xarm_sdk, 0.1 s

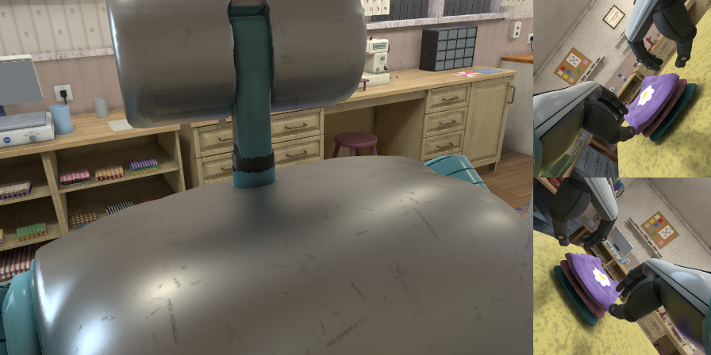R 507 -74 111, 53 0 -85, 82 28 51, 26, tips 15 26 124, 21 68 125, 4 67 126. L 507 61 111, 53 1 -85, -82 28 -51, 26, tips 15 -26 124, 21 -67 125, 4 -67 125. Base. Camera -214 147 547, 83 -41 -38, -46 -89 -5
right.set_servo_cartesian([506.6, -74.3, 110.9, 149.2, 8.2, 103.9])
right.set_gripper_position(235)
right.move_thumb(15.1, 26.0, 124.1)
right.move_index(21.0, 67.5, 125.3)
right.move_middle(4.0, 67.4, 125.6)
left.set_servo_cartesian([507.0, 60.7, 110.5, -149.3, 8.6, -103.5])
left.set_gripper_position(229)
left.move_thumb(15.4, -26.3, 124.2)
left.move_index(21.1, -67.0, 125.0)
left.move_middle(4.0, -67.3, 124.9)
base.move(0.0, 0.0, 0.0)

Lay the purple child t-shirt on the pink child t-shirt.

right.set_servo_cartesian([512.9, -77.0, 127.4, 158.2, 5.9, 104.9])
right.set_gripper_position(237)
right.move_index(21.1, 67.8, 125.4)
right.move_middle(4.1, 68.1, 125.6)
left.set_servo_cartesian([513.5, 63.3, 126.7, -158.0, 6.3, -104.7])
left.set_gripper_position(232)
left.move_thumb(15.3, -25.9, 124.2)
left.move_index(21.2, -67.4, 125.0)
left.move_middle(4.0, -68.1, 125.0)
